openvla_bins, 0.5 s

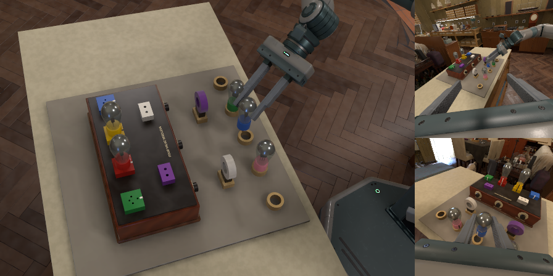R 92 -69 1049, -63 77 11, -70 -62 36, 41. L 384 86 765, -71 -28 64, 65 -59 47, 128. Camera 949, 8 -57 -82

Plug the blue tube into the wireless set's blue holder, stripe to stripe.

60 90 82 129 114 110 62 128 128 128 128 128 128 255
